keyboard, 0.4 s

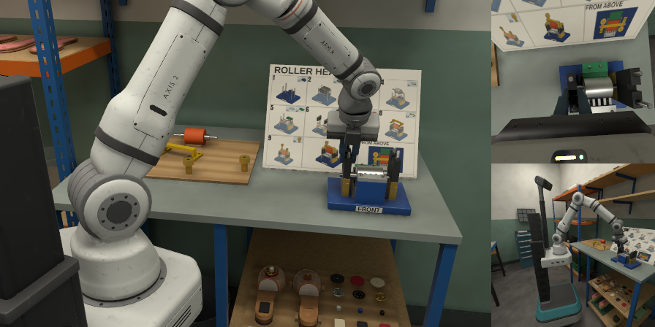R 247 433 1001, 5 94 35, 99 0 -15, 15. Base. Camera 547, 0 41 91, 100 -1 0

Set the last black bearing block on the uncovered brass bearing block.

> r1 z15
